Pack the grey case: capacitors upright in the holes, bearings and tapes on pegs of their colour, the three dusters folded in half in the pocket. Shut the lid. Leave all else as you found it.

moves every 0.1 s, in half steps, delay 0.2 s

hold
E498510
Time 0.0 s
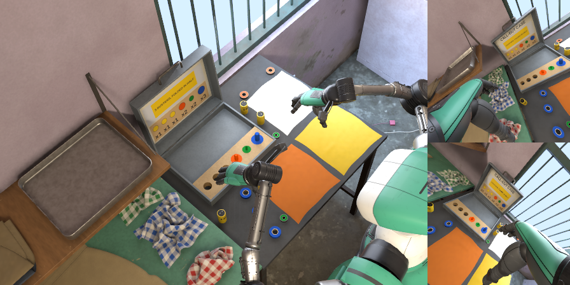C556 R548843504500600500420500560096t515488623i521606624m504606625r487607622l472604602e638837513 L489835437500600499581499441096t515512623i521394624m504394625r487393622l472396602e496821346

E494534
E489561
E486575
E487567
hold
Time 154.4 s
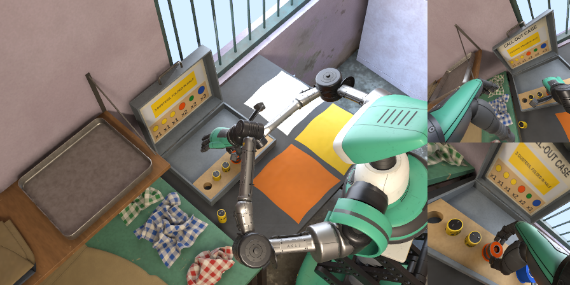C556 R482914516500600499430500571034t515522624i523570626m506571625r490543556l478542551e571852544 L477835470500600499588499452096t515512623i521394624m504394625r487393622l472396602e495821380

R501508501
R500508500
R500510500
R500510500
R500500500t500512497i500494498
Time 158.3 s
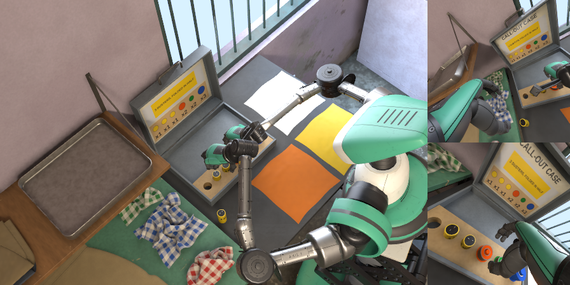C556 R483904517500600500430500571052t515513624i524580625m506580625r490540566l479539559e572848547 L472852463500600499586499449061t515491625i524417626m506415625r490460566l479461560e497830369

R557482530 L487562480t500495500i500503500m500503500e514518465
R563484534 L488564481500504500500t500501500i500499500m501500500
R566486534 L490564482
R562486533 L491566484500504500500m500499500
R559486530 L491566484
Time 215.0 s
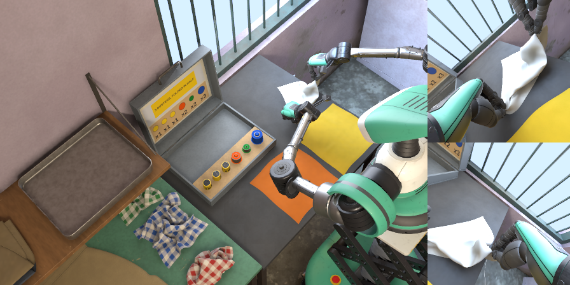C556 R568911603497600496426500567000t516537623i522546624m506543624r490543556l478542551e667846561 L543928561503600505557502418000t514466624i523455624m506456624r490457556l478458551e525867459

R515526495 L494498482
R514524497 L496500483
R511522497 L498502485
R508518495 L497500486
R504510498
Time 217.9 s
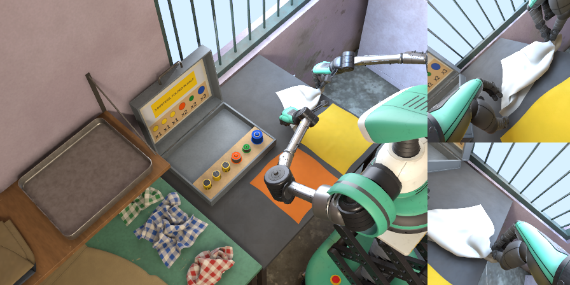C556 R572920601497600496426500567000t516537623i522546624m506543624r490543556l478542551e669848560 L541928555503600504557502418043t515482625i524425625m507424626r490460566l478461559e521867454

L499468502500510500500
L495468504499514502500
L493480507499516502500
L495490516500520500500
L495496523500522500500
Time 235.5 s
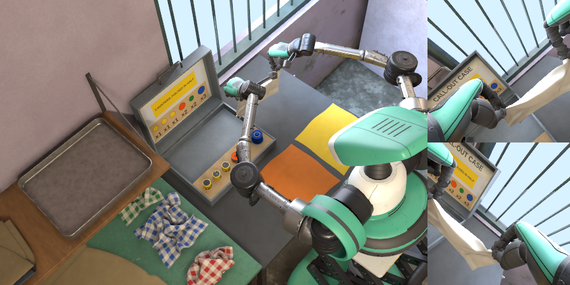C556 R524875590487599505422487560000t516537623i522546624m506543624r490543556l478542551e630839547 L488876555494599513558514420000t516466623i522455624m506458623r490457556l478458551e494841444

E572471
E574471
E553479
hold
hold
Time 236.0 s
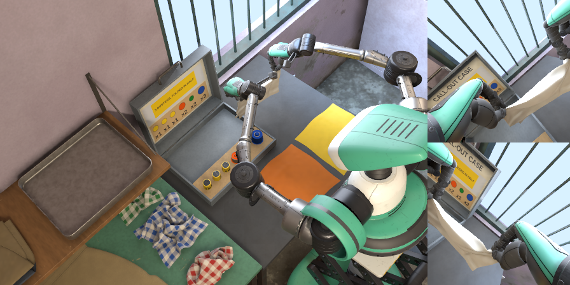C556 R524875590487599505422487560000t516537623i522546624m506543624r490543556l478542551e630839547 L488876555494599513558514420000t516466623i522455624m506458623r490457556l478458551e494841444

hold
hold
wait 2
R488498494501500502500 L488498494501500502500
R476498489 L477498488
R469500484503500503500 L469500484501500502500
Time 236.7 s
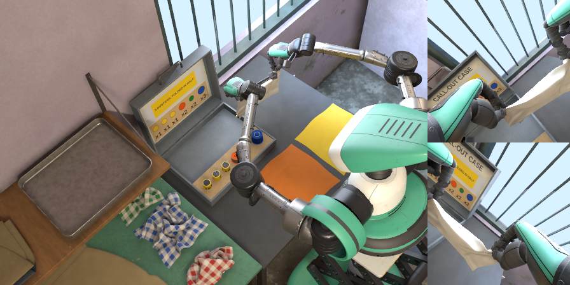C556 R524875590487599506422486561000t516537623i522546624m506543624r490543556l478542551e629839547 L487876555494599513558514420000t516466623i522455624m506458623r490457556l478458551e494841444

R467498485504500502500 L466500484504500502500
R463498483504500502500 L465500485504500502500
R462498485503500503500 L463500483503498503500
R461500483504500505500 L461500483503498503500
R459500482504500505500 L459500482504500505500
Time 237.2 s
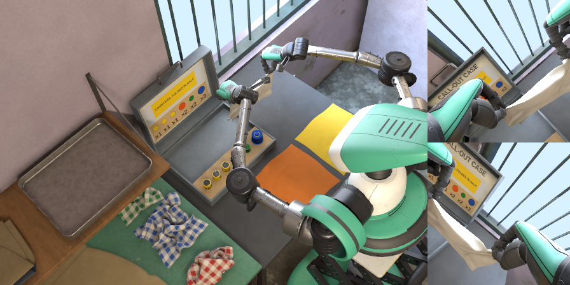C556 R515875586485599508422483560000t516537623i522546624m506543624r490543556l478542551e622839547 L479876551492599515558517420000t516466623i522455624m506458623r490457556l478458551e490842439

R456498481505500503500 L456500481505500503500
R455498483505498503500 L454500481505500503500
R454498481504498505500 L454500481e487498477
R452500482504500505500 L454500481503498503500e487496477
R452500482504500505500 L452500482504498505500e488500479
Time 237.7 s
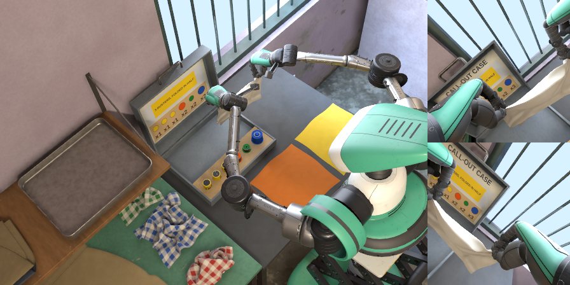C556 R503875582482598511422479559000t516537623i522546624m506543624r490543556l478542551e613840545 L467876547489598519558522421000t516466623i522455624m506458623r490457556l478458551e486843432

R449500482505500503500 L449500482504500505500e490504478
R448498480507500505500 L448500480505500503500e490502478
R444498479505500506500 L445502480505500503500
R441502478504500505500 L441504478504500505500
R440504477505500503500 L440504477504500505500
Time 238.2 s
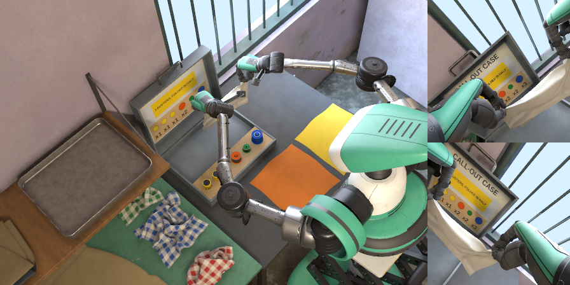C556 R489875578478596515423473558000t516537623i522546624m506543624r490543556l478542551e601840542 L453876542486596522557527422000t516466623i522455624m506458623r490457556l478458551e483843427

R438504478507500505500 L437506476505498503500
R438504478505500506500 L438506478507498505500
R442508480504500505500 L442506480505500506500
R446508482504500505500 L446508482504500505500
R453510487505500506500 L454510488504500505500
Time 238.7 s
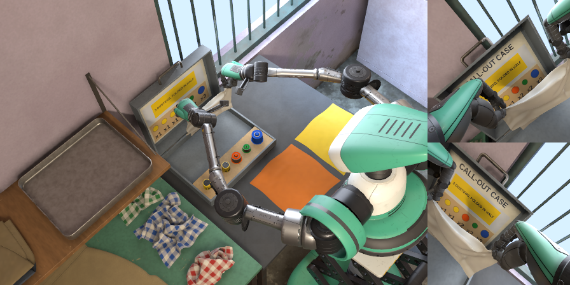C556 R472876572474595518424469557000t516537623i522546624m506543624r490543556l478542551e586841534 L436878536482595526556532424000t516466623i522455624m506458623r490457556l478458551e481845423

R461510490505500506500 L462512492504500505500
R469512497505500503500 L472512497504500505500
R477512500505500503500 L477512500
R484518503 L484518503501500502500
R489524506 L489524506501500502500
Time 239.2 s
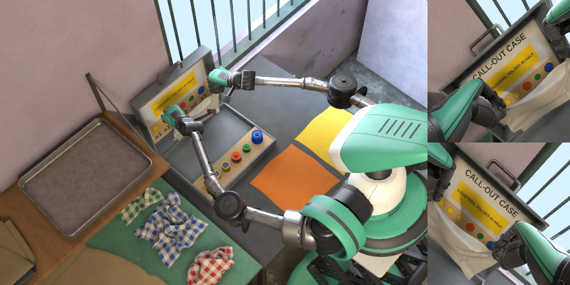C556 R461880570471593522425464555000t516537623i522546624m506543624r490543556l478542551e576842525 L425881534478593529555536425000t516466623i522455624m506458623r490457556l478458551e482847424

R494532505 L493532508
R495536507 L495536507
R497536505 L495536504
R497534503 L498534504
R500522503 L498522501
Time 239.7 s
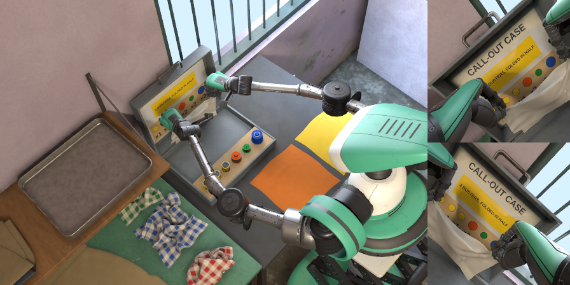C556 R459888571471593522425463555000t516537623i522546624m506543624r490543556l478542551e571845520 L423889536478593530555537425000t516466623i522455624m506458623r490457556l478458551e484850427

hold
hold
hold
hold
hold
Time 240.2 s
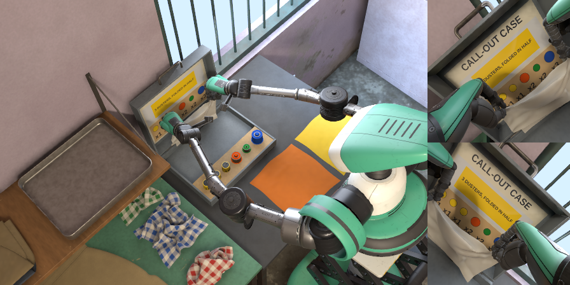C556 R458892571471593523425463555000t516537623i522546624m506543624r490543556l478542551e570846518 L422893536478593530555537425000t516466623i522455624m506458623r490457556l478458551e485851428

hold
hold
hold
hold
hold
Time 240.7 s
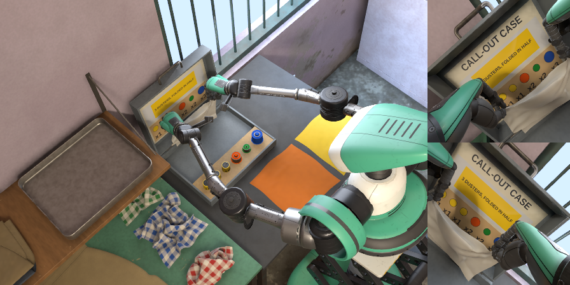C556 R458892571471593523425463555000t516537623i522546624m506543624r490543556l478542551e570846518 L423893536478593530555537425000t516466623i522455624m506458623r490457556l478458551e485851428

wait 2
R500506500 L502506499
R502514499 L502514499499500498500e501498502
R502520496497500500500 L503520497
R503522497 L503520497499500498500
R505520493497500497500 L505520493497500497500
R507520492497500497500 L507520492497500497500
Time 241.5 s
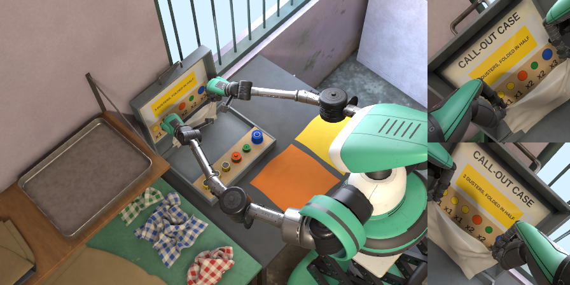C556 R459896571471593521425464556000t516537623i522546624m506543624r490543556l478542551e570848518 L423897536479593529555536425000t516466623i522455624m506458623r490457556l478458551e485852428

R512518490496500495500 L510520490496500495500
R516520487496500495500 L513518487496500495500
R517520486496500495500 L516516485495500497500
R517520486493500495500 L515520483493500495500
R517518486493500495500 L515522483495500494500
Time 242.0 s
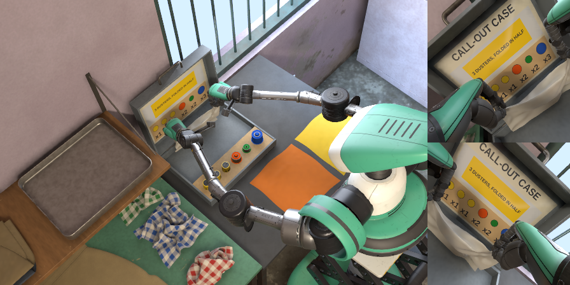C556 R462901568475595519424468557000t516538623i522543623m506544624r490543556l478542551e573850521 L426902532482595526556531423000t516466623i522455624m506458623r490457556l478458551e484854425

R516520485493500495500 L515520483496500495500
R517522483495500494500t503521491 L515520483496500495500
R517520483495500494500 L516520482495500494500
R517520483495500494500t503521491 L516520482493500495500
R517522483496500495500i498492495m499497496 L517520483493500495500
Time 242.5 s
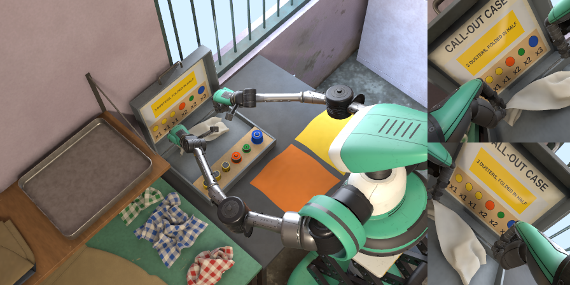C556 R466907564479597514423475558000t515539622i522545624m505541622r490543556l478542551e578852525 L430908528487597521558525422000t516466623i522455624m506458623r490457556l478458551e483856421

R517522483495500497500 L517522483495500494500
R517520483493500495500i497491495m499497496 L516520482495500494500
R517520483495500494500t501512495i497495498m499499499r500501498l500501499 L515520483495500494500
R517522483494500492500t500503498i498499500m499503501l500501498 L516522485493500495500
R517522486492500493500t499494501i499502501m499507503 L516522485493500495500e498498491
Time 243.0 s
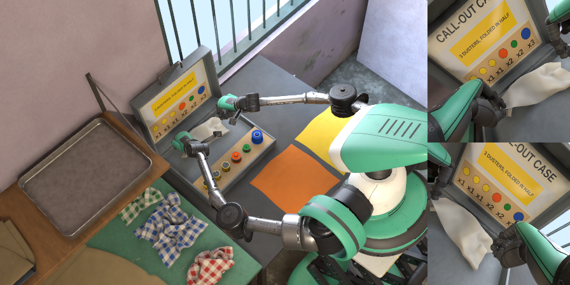C556 R471913559484598509422481559000t517542622i525548624m506543622r490543556l478542551e581854527 L434914523492598516559518421000t516466623i522455624m506458623r490457556l478458551e482858417

R517520486493500495500r500499501l501499501 L516520485495500494500
R516520485495500494500r500499504l501498503 L513518484495500494500
R514520486495500494500m500501501r500498504l501498504 L516520485492502493500
R514518486493500495500t501509498i499495498m500495498r500499504l500499504 L514520486493500495500
R514518486493500495500t502519492i497490495m499490494r500499501l500500502 L514518486495500494500
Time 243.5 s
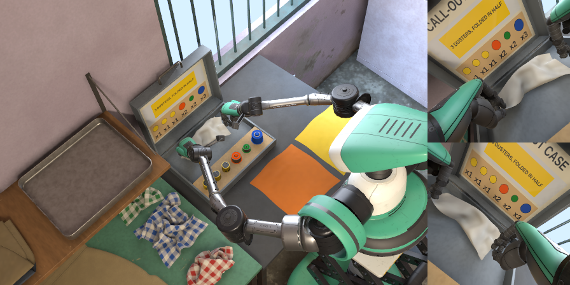C556 R475919555489599504421489560000t516537623i524550625m505550625r490542557l479541552e583856528 L439920519497599511559511420000t516466623i522455624m506458623r490457556l478458551e482858415

R516518487495500494500t500499502i500502500m501502501r500498508l500498507 L513516484495500494500
R516516487495500494500t500497502 L513514487495500494500
R513512487495500494500 L513514487496500495500
R511510488496500495500t500501501 L513512487495500497500
R511510488496500495500 L511512488493500495500
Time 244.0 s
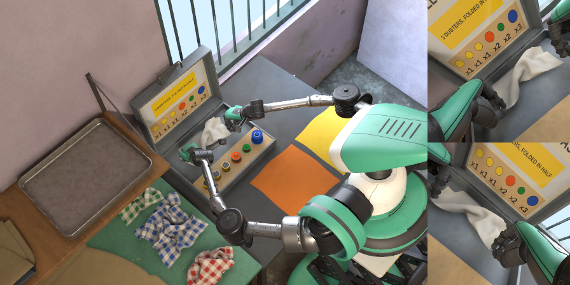C556 R479923552494600499421496561000t515538624i524551625m506550625r490540566l478539560e585858529 L442925515502600506560504420000t516466623i522455624m506458623r490457556l478458551e482860413

R510510490495500497500t500503501 L511510491496500495500
R507506492t499504500i500499500
Rt501510496i499495498m499495497r500501498l501501498 L503500497
Rt502521491i497489496m499490494r500500497l501500497
Rt502522490i497488495m499489494r500500497l501501497
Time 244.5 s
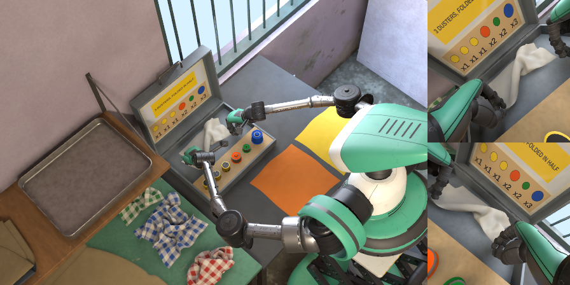C556 R481925549496600496421500561000t515542624i524551625m506551625r490540566l479539560e586858529 L445927513504600504560500420000t516466623i523455624m506458623r490457556l478458551e482860412

R500496500t502516493i497492496m499493496r500500498 L499500498
R500482503t501505497i499500499m500501499
R501464504t500486501i500515502m500517502r500500502l500500502
R502452509t500474501i502527502m500523502
R503448510t500474501i501522500m500520501
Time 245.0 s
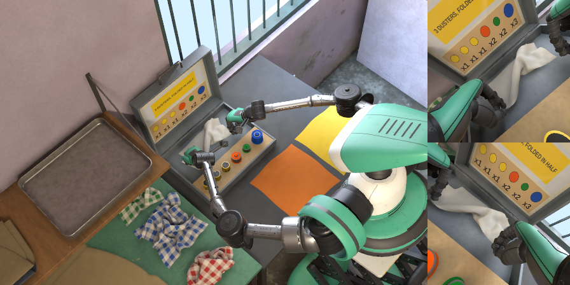C556 R482922550497600496421500561000t516543623i524553625m506553624r490540563l479540557e586857530 L444927513504600504560500420000t516466623i523455624m506458623r490457556l478458551e482860412

R505450516504500502500i499514499m500514500r500500502l500499501
R508450522505500503500t499494500
R511456530505500506500e522490518
R513458536505500506500e524492517
R515466534504500505500
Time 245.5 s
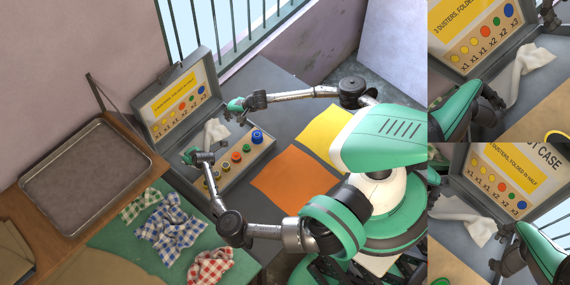C556 R483908555494600499421495561045t515517624i524576626m506576626r490540566l479539559e590852535 L444927513504600504560500420000t516466623i523455624m506458623r490457556l478458551e482860412

R512472531504500505500
R508486519
hold
R500498500
hold
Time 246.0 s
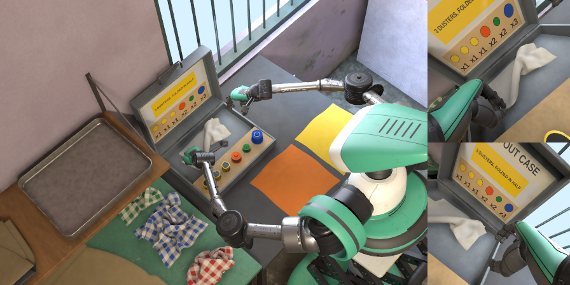C556 R485903562491600502421492561045t515517624i524576626m506577626r490540566l479539559e594850537 L444927513504600503560500420000t516466623i523455624m506458623r490457556l478458551e482860412

R499500498
R492504493
R484510487499500498500
R478514482
R474516480499498498500
R474520480497500497500
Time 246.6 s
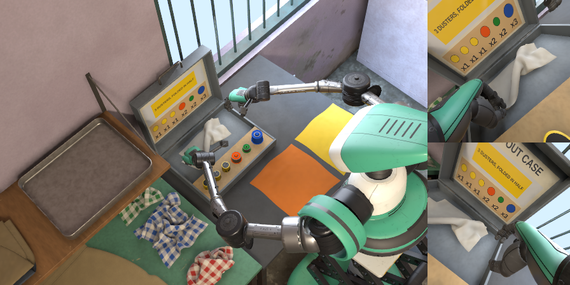C556 R482905559491600501421493561045t515517624i524576626m506577626r490540566l479539559e591851535 L444927513504600503560500420000t516466623i523455624m506458623r490457556l478458551e482860412

R475524482497500497500
R476526480497500497500
R478526482
R480528485499500498500
R481530487499500498500
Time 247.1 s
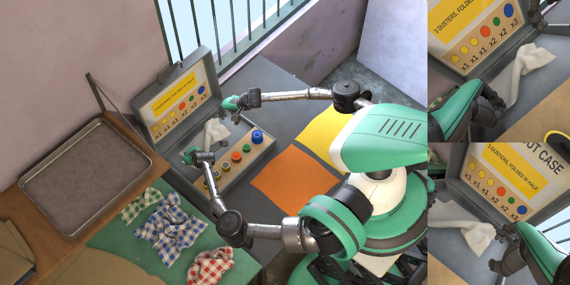C556 R476912554494600498420496560045t515517624i524576626m506577626r490540566l479539559e582853528 L444927513504600503560500420000t516466623i523455624m506458623r490457556l478458551e482860412

R483530488
R487530490500500500500
R490532490
R491532492
R493530495
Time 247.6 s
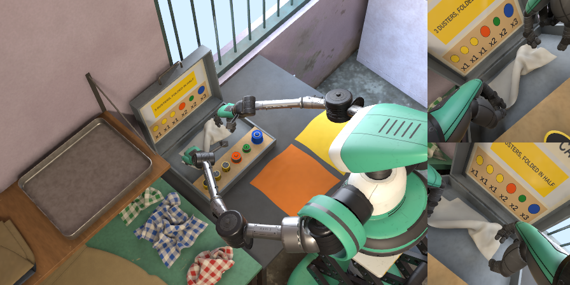C556 R472920551495600497420498560045t515517624i524576626m506577626r490540566l479539559e575856521 L444927513504600503560500420000t516466623i523455624m506458623r490457556l478458551e482860412

R495524497
R497514497
hold
hold
hold
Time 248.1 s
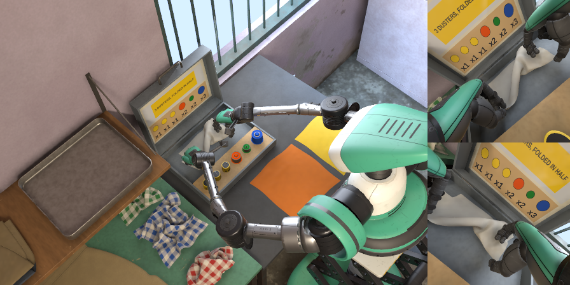C556 R470926550495600497420498560045t515517624i524576626m506577626r490540566l479539559e573858517 L444927513504600504560500420000t516466623i523455624m506458623r490457556l478458551e482860412

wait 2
R500500500
R500502500
R500504500
R500504500
R500504500
R500504500
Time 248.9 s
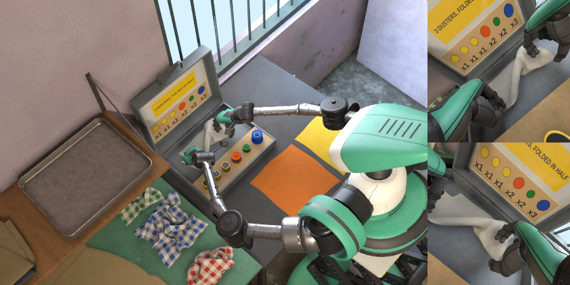C556 R470926550495600497420498561045t515517624i524576626m506577626r490540566l479539559e572858516 L444927513504600504560500420000t516466623i523455624m506458623r490457556l478458551e482860412

R500504500
R500504497
R500504497
R500504500
R500504500
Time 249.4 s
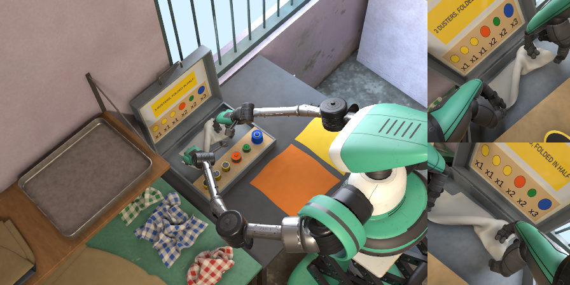C556 R470928550495600497420498560045t515517624i524576626m506577626r490540566l479539559e572858515 L444927513504600504560500420000t516466623i523455624m506458623r490457556l478458551e482860412

R500506500
R500500500
R502498499m500501500
hold
hold
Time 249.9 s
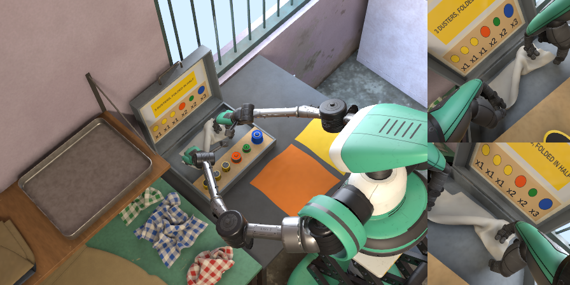C556 R470928550495600498420498560045t515517624i524576626m506576625r490540566l479539559e571858515 L445927513504600504560500420000t516466623i523455624m506458623r490457556l478458551e482860412

hold
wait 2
R500502500
hold
R500504500
hold
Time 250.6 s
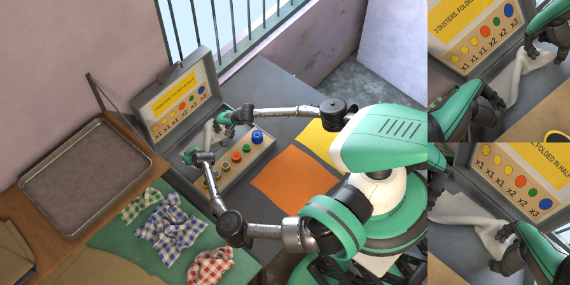C556 R470928550495600498420498560045t515517624i524576626m506576625r490540566l479539559e571858515 L444927513504600504560500420000t516466623i523455624m506458623r490457556l478458551e482860412

R502506499
hold
Rm500500501
Rt501500501
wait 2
Rt501500500
hold
Rt501503500i500497500m500498501
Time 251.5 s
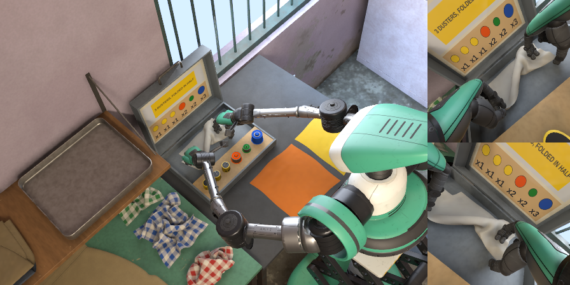C556 R470928550495600498420498560044t515517625i524576626m506576625r490540566l479539559e571858514 L445927513504600504560500420000t516466623i523455624m506458623r490457556l478458551e482860412

R500506500t500506500i500494500m500495500
Rm500495500
R502504499t500506500i500494500m500494500
Rt500506500i500494500m500494500
Rt500506500i500494500m500494500
Rt500506500i500494500m500494500
Rt500507500i500494500m500494500
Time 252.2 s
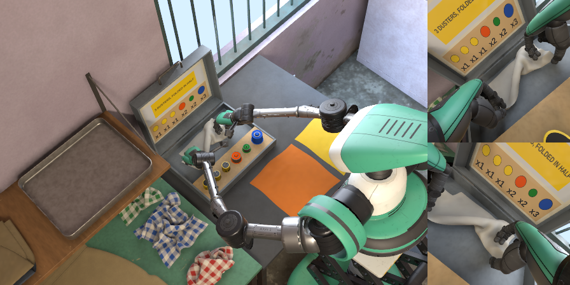C556 R470928550495600498420497560031t515523625i524567626m506571626r490540566l479539559e571858515 L445927513504600504560500420000t516466623i523455624m506458623r490457556l478458551e482860412

Rt500507500i500494500m500494500
Rt500506499i500493499m500494499
Rt500507499i500493499m500494499
Rt500506500i500494500m500494500
Ri500495500
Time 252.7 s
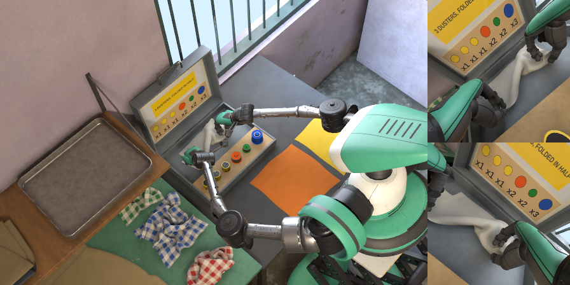C556 R470928550495600498420497560014t515532625i524558625m506564625r490540566l479539559e571858515 L444927513504600504560500420000t516466623i523455624m506458623r490457556l478458551e482860412

R503504500t500505500i500495500m500495500
R503506500t500507499i500494499m500495500
Rt500507499i500495499m500495500
Rt500508499i499496499m499500500
Rt500509498m500497499r500500499
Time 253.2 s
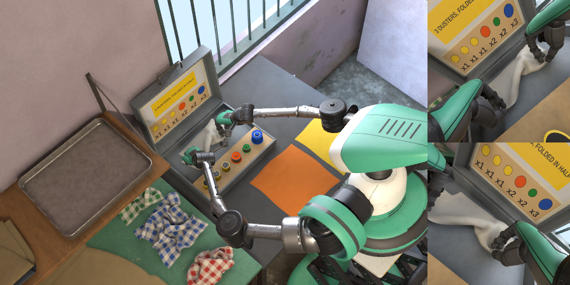C556 R470928550495600498420497560002t515538625i525550626m507558626r490540566l479539559e571858514 L444927513504600504560500420000t516466623i523455624m506458623r490457556l478458551e482860412

Rt502524490i496490496m499490495r500500498l500501498
Rt505536481i494483492m499483491r500500497l501500497
R501504502t506540477i493480490m499483491r500500497l501500497
Rr500500497l501501497
R501504502t506538478r500500497l500500498
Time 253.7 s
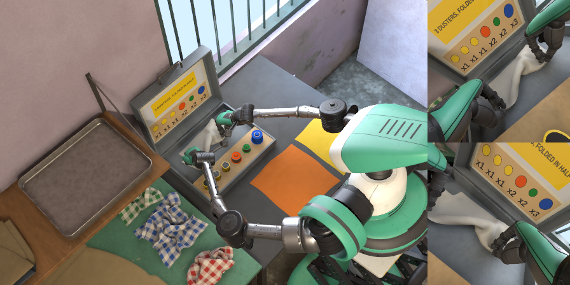C556 R470928550495600497420498560000t514541625i524550626m507554624r490540564l479539557e571858514 L445927512504600504560500420000t516466623i523455624m506458623r490457556l478458551e482860412

Rr500500497l500500498
Rr500500497l500500498
Rr500500497l500501498
Rl500501498
Rr499501498
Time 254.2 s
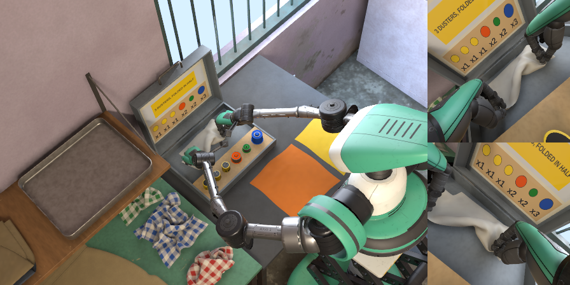C556 R470928550495600497420498560000t512542624i524547625m502553623r491540560l479540554e571859514 L445927513504600504560500420000t516466623i522455624m506458623r490457556l478458551e482860412

R504498502l500501499
R507492502l500501499
R507486502r500501499
R508484501l500501499
R512486498r500502499
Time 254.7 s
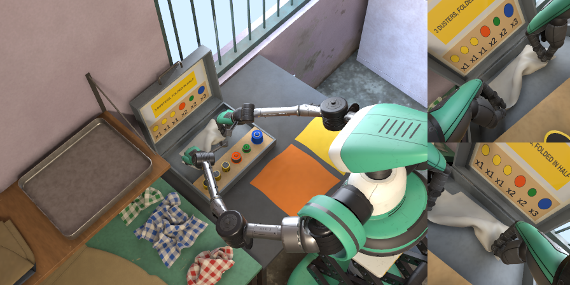C556 R471927550495600498420498561000t512544624i523546624m502553623r490541557l478541551e573858517 L444927513504600503560500420000t516466623i523455624m506458623r490457556l478458551e482860412

R513490497499500498500t506530481i496488493
R516494497
R517494496499500498500
R519496495499500498500t507529482
R519496495499500498500
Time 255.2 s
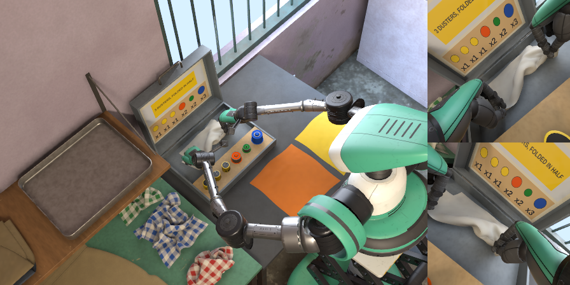C556 R475924550496600497421498561000t513550621i522543623m502554624r490542556l478542551e579858523 L444927513504600504560500420000t516466623i523455624m506458623r490457556l478458551e482860412

R520498496499500498500
R519498495
R512500496
hold
R502500499499500498500
